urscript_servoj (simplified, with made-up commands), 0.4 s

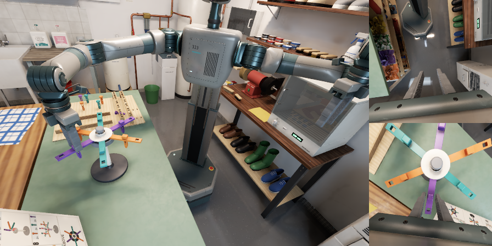R joints 86 32 -81 65 84 -94 47, 754 -280 1115, 0 0 -100, 25 97 0, 32. L joints 109 93 -81 119 -77 115 -106, 362 553 1272, -1 0 -100, -70 71 1, 44. Torso joints 864. Base. Camera 1033 218 1595, -76 -24 -60, -37 92 10
right: servoj([1.4926, 0.5540, -1.4142, 1.1396, 1.4611, -1.6460, 0.8238])
right: rq_move(191)
left: servoj([1.8951, 1.6227, -1.4124, 2.0773, -1.3397, 2.0041, -1.8564])
left: rq_move(168)
set_torso([0.864])
set_base([0.000, 0.000, 0.0000])

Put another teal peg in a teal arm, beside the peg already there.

right: servoj([1.5291, 0.6978, -1.3752, 1.3431, 1.4989, -1.7258, 0.8556])
left: servoj([1.8965, 1.6224, -1.4107, 2.0811, -1.3373, 2.0059, -1.8519])
